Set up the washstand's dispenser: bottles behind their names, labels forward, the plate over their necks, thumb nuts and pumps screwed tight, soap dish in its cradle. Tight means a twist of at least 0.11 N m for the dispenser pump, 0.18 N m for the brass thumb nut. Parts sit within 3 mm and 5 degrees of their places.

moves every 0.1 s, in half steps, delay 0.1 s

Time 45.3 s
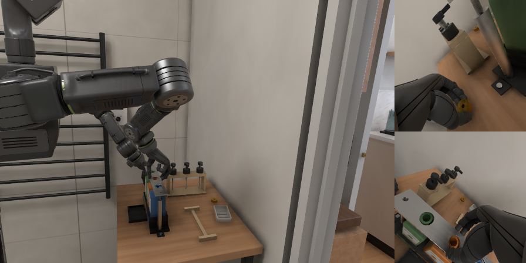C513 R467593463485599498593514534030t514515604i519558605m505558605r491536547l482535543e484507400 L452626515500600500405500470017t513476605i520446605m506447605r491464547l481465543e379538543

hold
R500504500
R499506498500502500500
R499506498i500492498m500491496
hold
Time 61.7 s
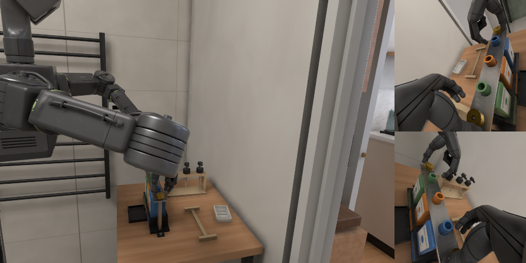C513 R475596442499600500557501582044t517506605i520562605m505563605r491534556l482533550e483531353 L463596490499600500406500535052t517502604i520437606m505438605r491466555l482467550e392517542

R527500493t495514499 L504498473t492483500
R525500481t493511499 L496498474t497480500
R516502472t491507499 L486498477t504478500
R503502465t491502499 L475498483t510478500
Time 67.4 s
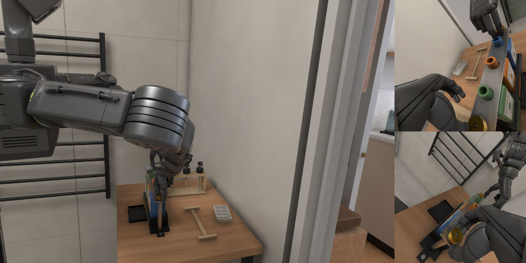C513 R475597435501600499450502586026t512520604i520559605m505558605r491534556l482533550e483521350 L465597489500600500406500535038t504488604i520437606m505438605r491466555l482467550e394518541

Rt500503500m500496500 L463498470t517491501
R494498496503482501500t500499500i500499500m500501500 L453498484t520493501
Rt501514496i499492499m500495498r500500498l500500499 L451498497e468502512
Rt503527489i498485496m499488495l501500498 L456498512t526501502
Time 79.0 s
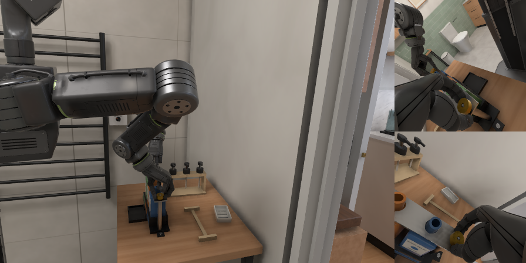C513 R474597435499600500599500515017t509524604i519552604m508554604r491536547l482535543e487509384 L457597491500600501494499600030t513482604i520440605m506440605r492466555l482467550e398520540

L498498501497402499500t500491500i500510500m500508500e464460514
L498498501497418499500t500498500i500502500m500501500e477464507
L497498499496446499500t501488497i499505498m500504498r500500499l500500499
R500498506 Lt503476490i498512495m499509495r500500497l500500498
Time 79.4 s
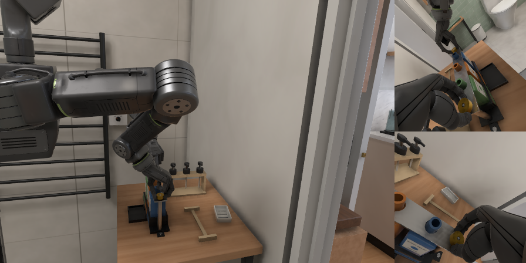C513 R474597435499600500599500514017t509524604i519552604m508554604r491536547l482535543e487509384 L457597491500600501444499583021t512477605i521444606m506445605r492466555l482467550e391514542

L499498498497488499500t505465483i497518493m499516493
L499498498499500498500t506467483m499513494r500500498l500500498
L501496497500516500500t507466482i497520493m499514494r500500498l501500498
L502496499500532500500r500500498
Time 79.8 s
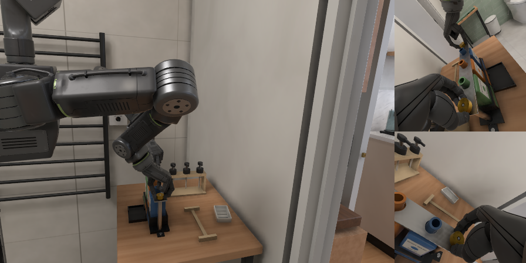C513 R474597435499600500599501514017t509523604i519552604m508554604r491536547l482535543e487509384 L457597491500600500434500575015t510474603i520445605m505448603r492466553l482467548e390512542

L502496499500544500500r500500498l500500498
L501498497500550500500m501509496r500500498l500500498
L501496496498552501500
L498498494498552501500t503469484m501505497r500500498l500499498
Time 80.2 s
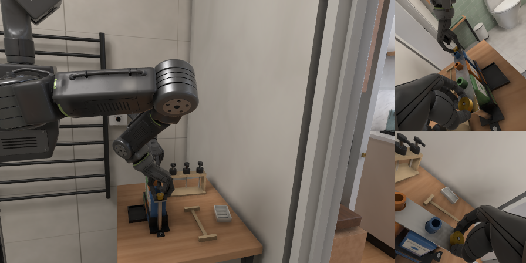C513 R474597435499600500599501514017t509523604i519552604m508553604r491536547l482535543e487509384 L457597492500600501449500586013t514474604i522445606m503452602r492466550l482467545e390518543

L498498494498552501500t501470485i495520492m501503498
R499498504499502498500 L498498494498554501500t499471486m501502499r499499498
L498496494500554500500m501501500l500499499
L498496492500554500500t497471487m501500500e536514482
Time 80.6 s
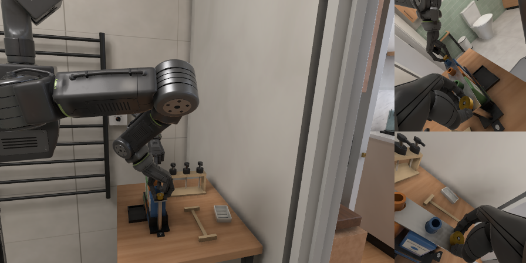C513 R474597435499600500599501514017t509523604i519552604m508553604r491536547l482535543e487509384 L458597492500600500473500596013t518474604i519443606m504454602r492466548l482466543e393522542

L496498493498554501500t496472487r500499499e538510481
L496498493498554501500t494473487m501498500e538506481
R499498504502502499500 L496498493498554501500t492473488m501498501r500499500
L496496493500554500500
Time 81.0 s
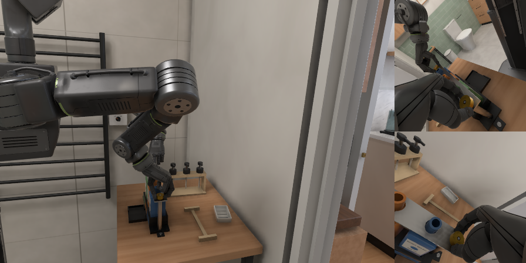C513 R474597435500600500599500514017t509523604i519552604m508553604r491536547l482535543e487509384 L458597491500600500499500600012t520473603i518443606m504456601r492465547l482465543e398524539

L493498492500556500500t492473487m500497502r500499500e544500473
L492498494498550501500t501475489i499524491m500503500e542496474
L490498501498536501500t509484493i500517494m499508496e528496483
Lt507494498i502514495
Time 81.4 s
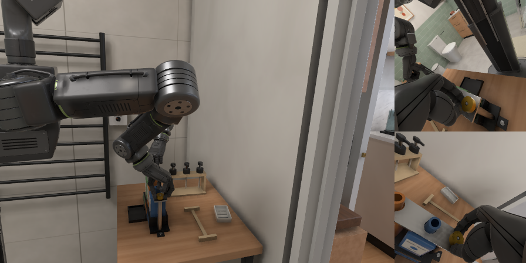C513 R474597435499600500599501514017t510523604i519552605m508553604r491536547l482535543e487509384 L459597489500600500526499596000t508455596i516449604m505450605r492464547l482465543e404524536

Lt507496499i503512496m500511495
Lt506499500i501511496m500509496
R498498507 Lt505501502i500510497m500507497
Lt504504503i500508498m500505498
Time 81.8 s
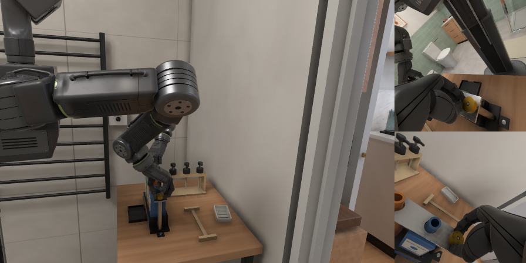C513 R474597435499600500599501514017t510523604i519552605m508553604r491536547l482535543e487509384 L459597489501600500534500594000t509455598i519449605m505450605r492464547l482465543e406524535

Rt512524491i499491497m497489495 L491496511t504508504i500506498m500503498
R498498507499504498500t503506499i500498499m499497499 L491490511t504510505i501505499m500502499
R498498507499506498500t500499500i500501500m501500500 L490484509t504511505i501504499m500501499l500500501
Rt501499500i500502500m501501500 L490478509t504511505r500500501
Rt502499500i500503501m501502500 L490476509500494500500t504510504i500506498
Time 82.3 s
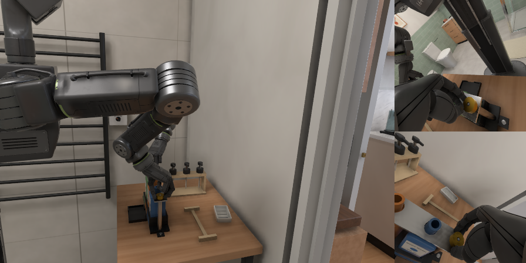C513 R474597436500600500599500513020t507521604i520553604m508554604r491536547l482535543e487509385 L459596489501600500534500594000t508459600i520446607m506450605r492464547l482465543e405524535

Rt503499500i500503501m500502500 L492482507500472500500t505513503i499502498m500497500r500502502l500500501
R499498503500492500500t503495500i500506500m500506500r500500501l500500501 L494488506500446500500t504517503i499495499m500491501r500501503l501502504
R497498499500464500500t503497500i500504500m499507500r500500503l501498502e500480479 L494494502498418501500t501516501i500490500m500489501r500500505l501503504e445484532
R498498494500436500500t502499500i500503500m499504500r500499504l500498504 L496496499498398501500t500511501r500501503l500501505
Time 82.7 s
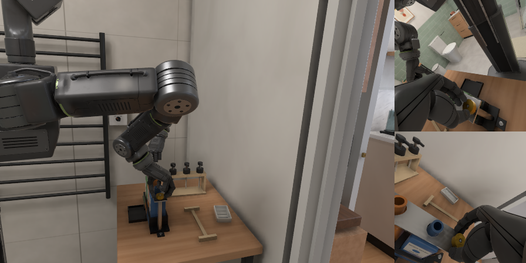C513 R474597437500600500599500514029t510517604i520558605m508559605r491536548l482535543e487509385 L458593491501600501518499598018t512475604i520445605m506444605r492465550l482467546e402522537

R498500492500410500500m498500500r500498506l500499503e501486418 L495496497498386501500i500496500r500500502l500500503
R496500493500396500500t501501500i500501500e500512378 L495496497498384501500r500500502
R498500492500388500500t501501500m498499500l500501503e493530355 L496496499497394499500r500500502e455462517
R498498492502388499500t501504500i500497500m499497501r500500502l501500503e485534358 L495496497497414499500e466470511
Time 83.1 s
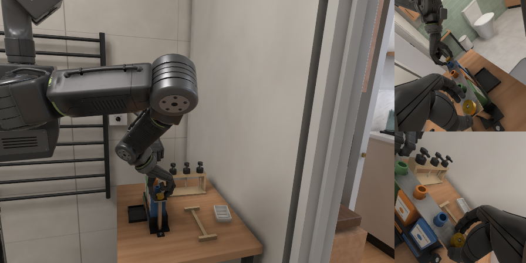C513 R474597436499600499583501556030t512517604i520560605m506561605r491534554l482533547e487507375 L457593491500600501461499592032t512483605i520439605m506439605r492466554l482467550e392518542

R499498492502396499500t500510500i500491500m499492501e480530380 L497496497497444499500
R500498494504414499500t500505500i500495500m500496500e480524414 L498498494497470499500r500501501
R501498496504442499500t501511497i499496499m500496498r500500499 L497508497e498510501
Rt502524491i498490496m500491495r500500497l500500498 L497516499t500495500i500503500m500504500e502520499
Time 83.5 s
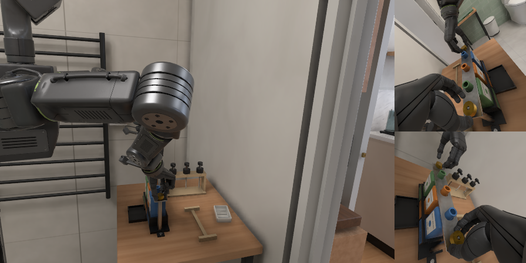C513 R474597435500600499543501590021t513522605i520556606m505556605r491534555l482533549e485511356 L457593491500600500435500576032t512483605i520439605m506439605r492466555l482467550e388513543

Rt503529487i498485494m499487494 L497522499t500489500i500509500m500510500
R498498501502500499500t501524490i499487495m499490496l501500498 L497520499t500496499i500503500m500502499
R499496503500516500500t501522491m500492497r500500498l501501498e501522496 L497514499t501487497i499505499m499505498r500499499l500500499
R497496503500532500500t501523490m500492496r500500498e501540491 Lt504474490i499510496m499510495r500500498l500500498
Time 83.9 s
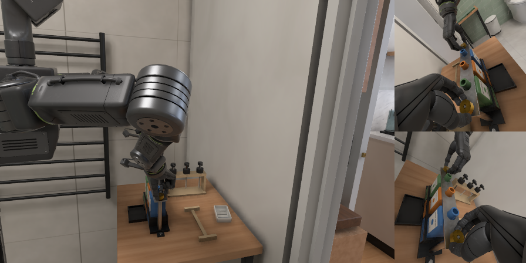C513 R474597435500600500536500593017t513525604i520555605m505554604r491534553l482533547e484512352 L457596491500600500434500575021t512478604i520444605m506444605r492467555l482467550e388516543

R497498503500544500500t502528487i498486495m500490495r500500498l500500498e500554494 Lt506464482i498517494m499516493r500500497l501500498e506500498
R499498503500550500500t504532485i498485495m500488495r500500498l500500498 L499504498500504500500i498517494l501499498
R499496503500550500500t506533483i498484494m500487494r500500498 L499502498500516500500t507465482i497518494m500515494r500500498l501499498
R499496503500552500500r500501498l500501498 L499502498500530500500m500515493r500500498l500500498
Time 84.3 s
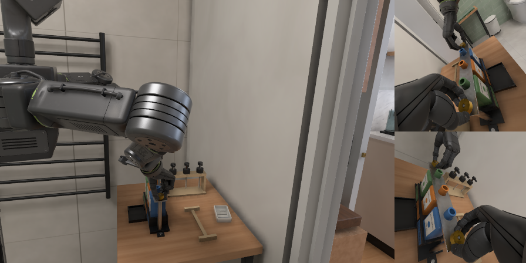C513 R473597435500600500555500584017t509525604i520554604m506554604r492534550l482534545e484519351 L457597491500600500435500576016t510474604i520445605m505447604r492466553l483467547e388516543

R499496503502552499500t509533483r500501498 L499502498500542500500i497518493r500500498l500500498
R499496503502552499500t511533483m498486493 L499502498500548500500r500500498l500500498
R499498504502552499500e510520543 L499502496498550501500
R501496504500552500500 L499502496498550501500r500500498l500499498
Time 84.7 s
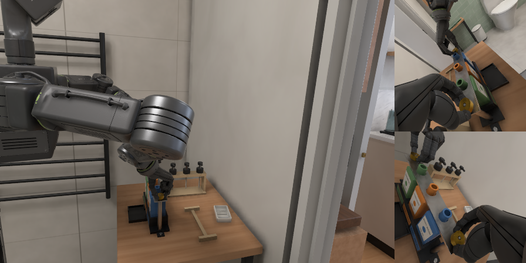C513 R473597435500600500575500566015t505525603i521552604m506555604r492535548l482535543e485524355 L457597491500600501451500587016t514474604i518444605m506448604r492466550l482466545e389520543

R501496504500552500500t516533483i497487495m499485493r500501499e512500557 L499502496498550501500
R499496504500552500500e515478573 L496502495500550500500
R501496504500554500500t520534482i497489495e516438600 L496502495500550500500t499466482i499520492m499512494r500499499l500499499e518514492
R501496502499554498500e512410620 L496502495500550500500
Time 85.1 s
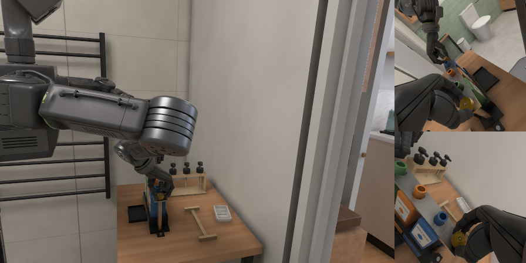C513 R473598436499600501589501545015t503525603i521550604m505556604r492536547l482535543e487525362 L458597491500600500475500597015t518474604i518444605m505450603r492466548l482466543e392523542

R504496501497554499500e502408621 L496500495500550500500t496466482
R506496498499550496500e495420607 L496500495500550500500
R508496498499538498500t516534481i498491496m499482492 L496500495500552500500t493467483i500521492r499499499
Rt507532482i498488496m499477490 L496500493500548500500
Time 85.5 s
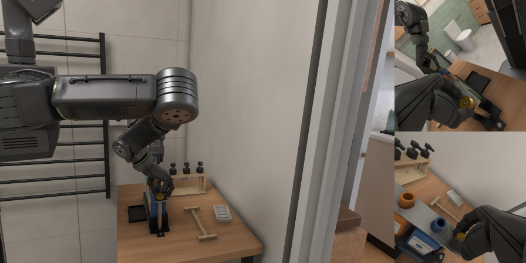C513 R473597437499600501598500520001t521537600i519546602m505555604r492536547l482535543e488513379 L458597491501600500500500600013t520473603i516443605m504451603r492466548l482465542e396525540

Rt496516492m499483493 Lt491468483i501523491
Rt495513493 L494500494500520500500t489468483i502524491r500499500
Rt495513493i498485494
R490498495t495509496i498486495m499488495 Lt488467482i499522492m500508496
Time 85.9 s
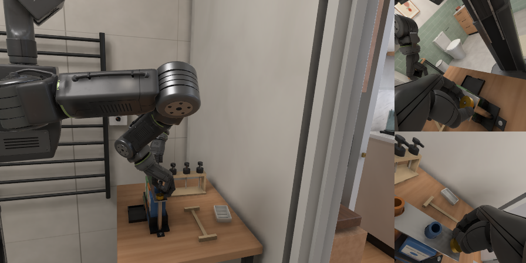C513 R475597437500600501599500514000t522545597i519550604m506549603r492536547l482535543e487509384 L458597491500600499516501599014t520473604i521442605m505452603r491464547l482465542e400526538

Rt494505498i498489496m498490496 Lt488468483i494518494m500507496
Rt493501500i498490497m498492497 Lt488470484i493516494
R490494495t492495503i499494499m499495499r500501499e498490507 Lt493479492i497512497m501505498
R490478495500496500500t492492504i500495499m500496499e493464511 L496502495503504501500t504497499i501504499m501501499
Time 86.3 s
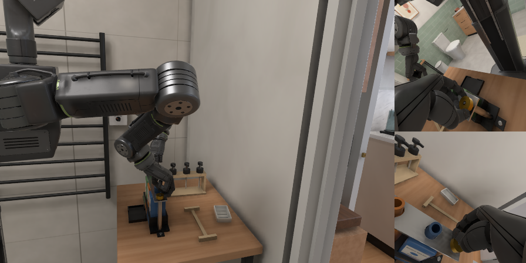C513 R475597437500600501599500513000t522545598i519550605m504550605r492536547l482535543e487509384 L458597491500600499517501598008t506468601i522442605m504452603r492464547l482465542e400526538

R492464494500486500500t492490504i500497499m500497499e489444504 L495500497502506499500t513511505i502499500m500498501
R499458498497460499500t491478507i501509502m501509501r500499502l500500501e489432478 Lt512511504i501498500m499497501
R507460502497432499500t492462507i501527502m501524502r500499504l500499503e490444444 L492494501500502500500t511507502i499500500m499498501
R520472510499410498500t497458502i500535500m501537501r500499505l500499504e496480403 L494476502500498500500t508504501i500499500m500498500
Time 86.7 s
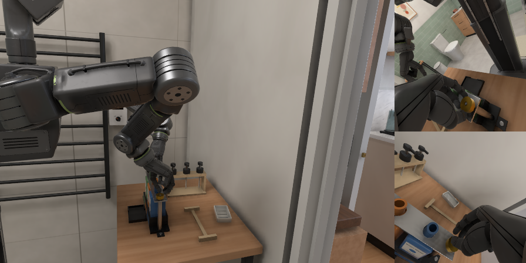C513 R475592436500600500597500524013t514529604i520555607m505555606r492536548l482535544e486503384 L458597490501600500520500598013t508472603i524442605m504451603r492464547l482465542e401526537

R528480514499398498500t499467497i499526497m500529498r500499504e497516375 L501456504500486500500t510506500i500495500m500495500
R535488516501394497500i499515496e496540365 L515444508500460500500t505512500i499490500m501487501r500501504l500501501
R541494516501392497500r500500502l500500501e492546378 L528442514500432500500t500511500i497494500m501487502r500501503l500502504
R549500520503392497500r500500502l500500501e491538413 L538454521500410500500t496506501i497498500r500501506l501503504
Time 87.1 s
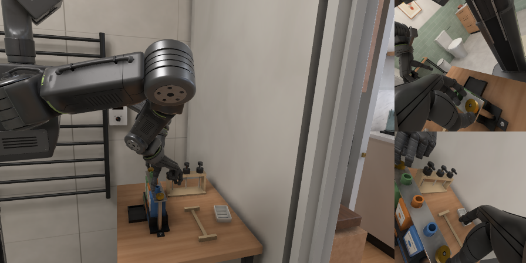C513 R479590439500600499572501570081t513491604i519585606m505589605r492535552l482534547e486501368 L459591491501600500509500600033t518483604i523435605m504441604r492465549l482465543e399524539

R552502523503398497500l500500501e493516454 L540464525498406501500t495501501i498501500r500501504l501501505
R548502524505420496500r500499502l501499502e498500486 L533478523498422501500t497499500i499501500r500501504
R540502521505442496500l501499502e501488515 L525486517497442499500t498499500i499501500r500500502
R533504519505458496500e503478528 L516492512499458498500l500500501
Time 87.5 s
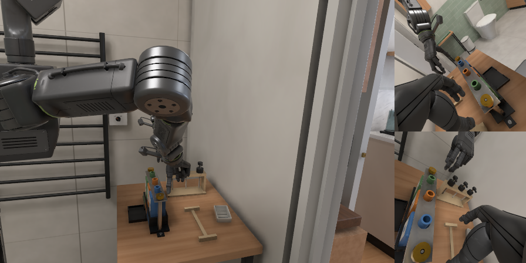C513 R486590442501600499528500596081t513490603i519586605m505590605r492534555l482533549e484505358 L465586495500600500464500593039t514486605i521435605m505435605r492466554l482467549e393519541

R528506514504466499500e502466546 L513492508499466498500r500500501l500500501
R525506513502468499500e501458561 L510494505500468500500l500500501
R530506514501472497500e501468556 L510496505500470500500
R540508521503474495500e507510529 L515496508500464500500
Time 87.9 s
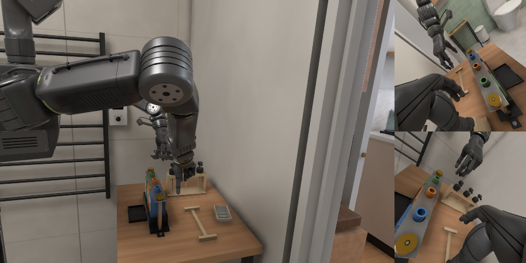C513 R490592445501600501509499600081t513490603i519586605m505590605r492534555l482533550e485501363 L467585496500600500446500584038t513486605i520435605m505435605r492466555l482467550e392516542

R569520537504474492500e516588499 L523496513500444500500
R596538551504476494500e521642500 L533496519500422500500e508460493
R619556556505482496500e516660524 L541500522500406500500e514468491
R628570557506490498500e508652556 L545506523499400498500e518484492
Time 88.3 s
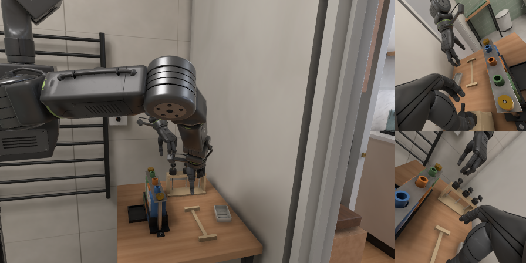C513 R502595451504600502495498600081t513490603i519586605m505590605r492534555l482533550e487508366 L471585499499600500423499564038t513486605i520435605m505435605r492466556l482467550e392512542

R622584557507496496500e495642582 L540516521499410498500e520504489
R607592551 L531522517499428496500e521520493
R577588538 L520518510499454496500e517520494
R547576523
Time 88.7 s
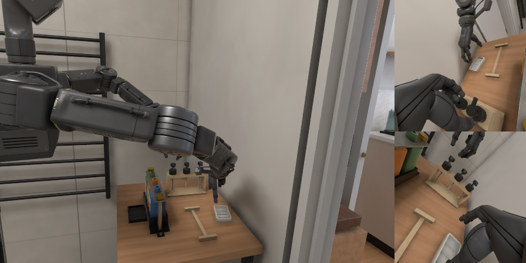C513 R521607460505600505492496600081t513490603i519587605m505590605r492534555l482533550e487530376 L477587502499600500403499524038t513486605i520435605m505435605r492466556l482467550e395511541

R522552510
hold
R500512500 L497500497500498500500
R497504499
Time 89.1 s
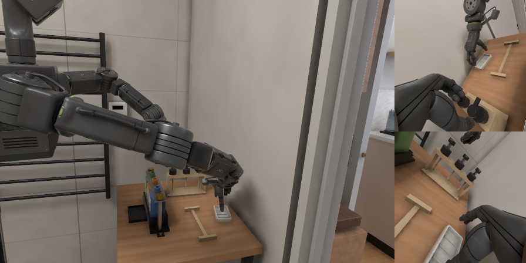C513 R525616462506600506492495600081t513490603i519587605m505590605r492534555l482533550e484541385 L478588503500600500401500517038t513486605i520435605m505435605r492466556l482467550e395512540

hold
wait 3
R496496499
R494496500
R494496502
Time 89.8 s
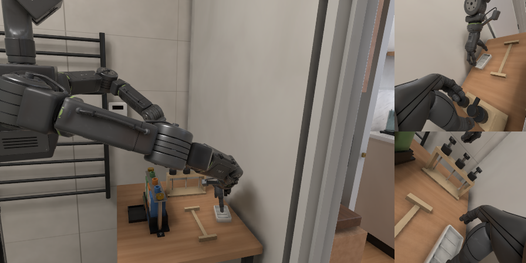C513 R525616463506600506492495600081t513490603i519587605m505590605r492534555l482533550e484541385 L478589503500600500401500517038t513486605i520435605m505435605r492466556l482467550e395513540

hold
hold
hold
hold
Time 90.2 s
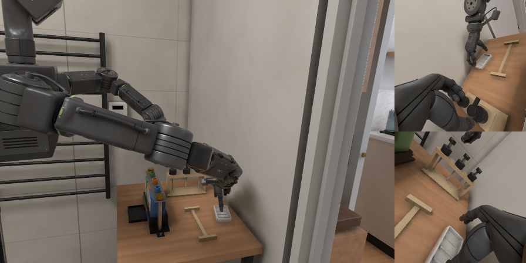C513 R525616463506600505493495600081t513490603i519588605m505590605r492534555l482533550e484541385 L478589503500600500401500517038t513486605i520435605m505435605r492466556l482467550e395513540

hold
hold
hold
hold
hold
hold
hold
hold
hold
hold
hold
hold
hold
hold
hold
hold
Ri500501500
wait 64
L497512497t500499500i500501500m500501500
L497526497t500495500i500505500m500505500
L497536497t500495500i500505500
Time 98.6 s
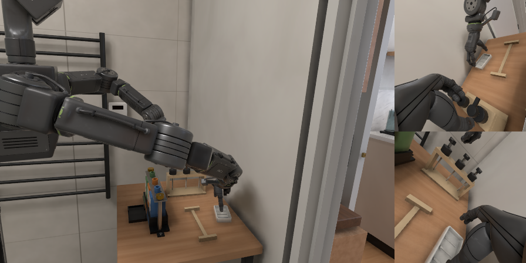C513 R525616463506600505493495600081t513490603i520589604m505590605r492534555l482533550e484541385 L478589503500600500401500517038t513486605i520436605m505436605r492466556l482467550e395513540

L497536497t500495500i500505500m500505500
L497526497t500495500i500505500m500505500
L497514499t500495500i500506500m500505500
L497506499t500495500i500506500m500505500
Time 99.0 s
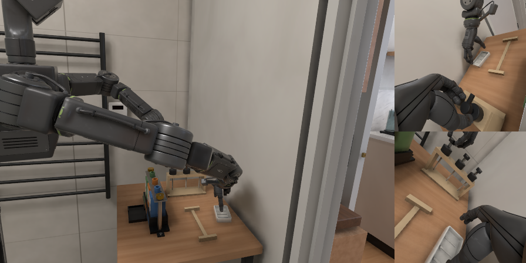C513 R525616463506600505493495600081t513490603i520589604m505590605r492534555l482533550e484541385 L478594503500600499401500517025t513480605i520442605m505442605r492466556l482467550e396516540

Lt500495500i500506500m500505500
Lt500495500i500506500m500505500
Lt500500499i500501500m500505500
Lt500493498i499504499m500502499
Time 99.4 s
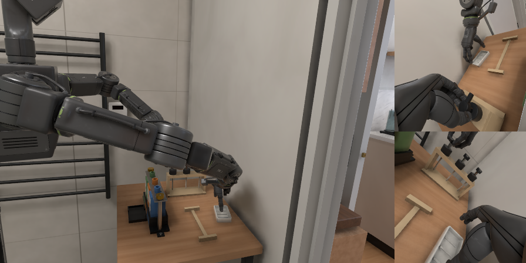C513 R525616463506600505493495600081t513490603i520589604m505590605r492534555l482533550e484541385 L478595503500600500401500517016t513476605i521448606m505448606r492466556l482467550e396517540

Lt501484495i498507497m500504497r500500498l500500498
Lt502476492i498510496m500507496
Lt503477492i498511496m500508496r500500497l501500498
L497496499m500509496l501499498
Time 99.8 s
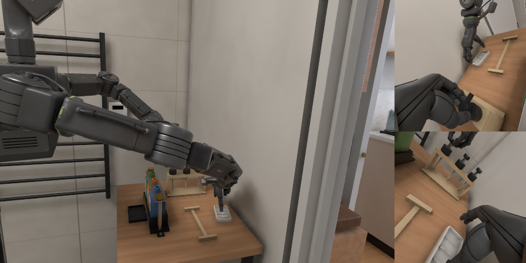C513 R525616463506600505493495600081t513490603i520589604m505590605r492534555l482533550e484541386 L478595503500600500401500517014t512475604i520448606m505448605r492466554l482467548e396517540

L497490499i498512496r500500498
L497470499r500500498l500500498
L497444499r500500498l500500498
L497412499e486446502
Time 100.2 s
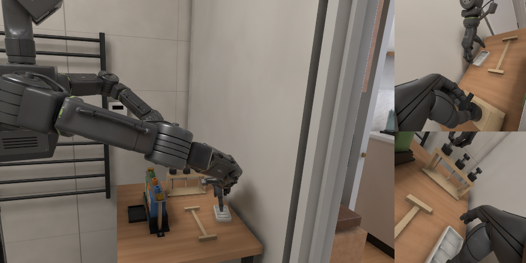C513 R525616463506600505492495600081t513490603i520589604m505590605r492534555l482533550e484541385 L478594503500600500401500517014t512474605i521448606m505448605r492466552l483466546e396516540

L499388496500502500500r500500498l500500498e487432498
L496382487500508500500
L493388471500520500500
L488402439500546500500r500499498l500499499
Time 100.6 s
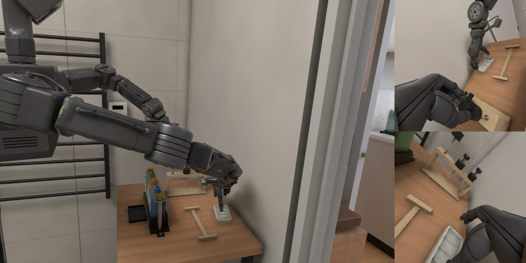C513 R525616463506600505492495600081t513490603i520589604m505590605r492534555l482533550e484541386 L478579503500600500402501518013t512474605i521448606m505448605r492466549l482466544e393507541

L484418406500572500500
L482432380500594500500
R497498497 L480446366500604500500
L479458358500610500500t504479492r499499499l500499500
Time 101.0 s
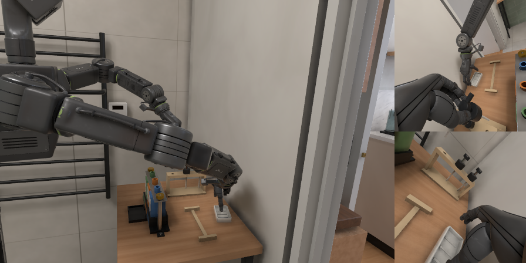C513 R525616463506600505493495600081t513490603i520589604m505590605r492534555l482533550e484541386 L476566491500600500411500546013t512474605i521448606m505448605r492465547l482466543e394502539

L478468356498612501500e582532461
L478476354498614501500e593536449
L478484356496612501500e601538436
L479494364496606501500e599538428
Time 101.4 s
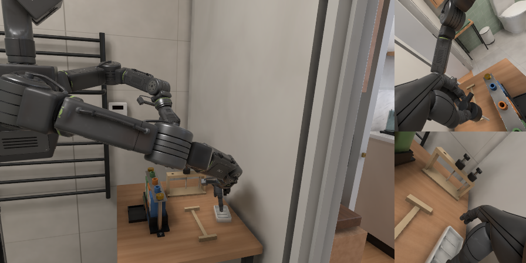C513 R525616463506600505492495600081t513490603i520589604m505590605r492534555l482533550e484541385 L473560470500600501452499587013t513474604i521448606m505448605r491465547l482465543e405505534

L480504378496594499500
L484520411497570499500
L488530443497544499500
L493526471498522501500
